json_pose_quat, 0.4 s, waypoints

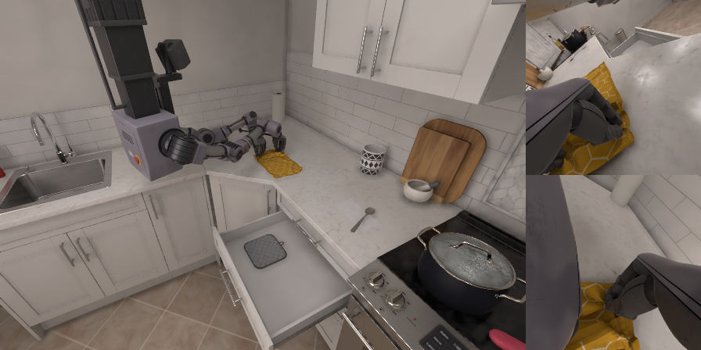R 738 -77 311, 0 0 -100, 90 44 0, 0, tips 13 39 125, 21 51 126, 5 51 125, -11 47 122, -28 48 109. L 604 -31 312, -2 -4 -100, 27 96 -4, 0, tips 14 -37 125, 21 -50 126, 5 -52 125, -11 -47 122, -28 -49 109. Base. Camera -342 -1088 1052, 58 62 -53, 72 -70 -3
{"right": {"position": [0.738, -0.077, 0.311], "rotation": [0.001, -0.531, -0.848, 0.002], "gripper": 0.000, "thumb": [0.013, 0.039, 0.125], "index": [0.021, 0.051, 0.126], "middle": [0.005, 0.051, 0.125], "ring": [-0.011, 0.047, 0.122], "little": [-0.028, 0.048, 0.109]}, "left": {"position": [0.604, -0.031, 0.312], "rotation": [0.008, -0.137, -0.990, 0.022], "gripper": 0.000, "thumb": [0.014, -0.037, 0.125], "index": [0.021, -0.050, 0.126], "middle": [0.005, -0.052, 0.125], "ring": [-0.011, -0.047, 0.122], "little": [-0.028, -0.049, 0.109]}, "base": [0.000, 0.000, 0.000]}

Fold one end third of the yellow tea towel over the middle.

{"right": {"position": [0.737, -0.084, 0.351], "rotation": [-0.002, -0.520, -0.854, 0.001], "thumb": [0.018, 0.061, 0.116], "index": [0.020, 0.038, 0.121], "middle": [0.005, 0.047, 0.123], "ring": [-0.010, 0.047, 0.122], "little": [-0.029, 0.049, 0.110]}, "left": {"position": [0.603, -0.038, 0.352], "rotation": [0.036, -0.120, -0.991, 0.048], "thumb": [0.018, -0.061, 0.115], "index": [0.020, -0.037, 0.120], "middle": [0.005, -0.046, 0.122], "little": [-0.029, -0.049, 0.109]}}
